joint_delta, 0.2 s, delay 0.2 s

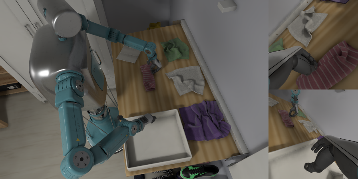R joints 21 90 -57 128 39 -22 41, 340 -318 936, 1 10 -99, 91 42 5, 50, tips 15 14 124, 21 79 125, 4 80 125. L joints 45 18 -55 69 39 -75 33, 480 128 813, -46 0 -89, -88 11 45, 0, tips 14 -46 121, 20 -54 124, 4 -52 123. Torso joints 391. Base. Camera 305 -713 1915, 1 55 -84, 98 -18 -11

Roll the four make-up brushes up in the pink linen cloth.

R500500500500500500500501t500500500i500501500m500500500 L503508504526503478508500t501506503i501500501m500500502 B500500500
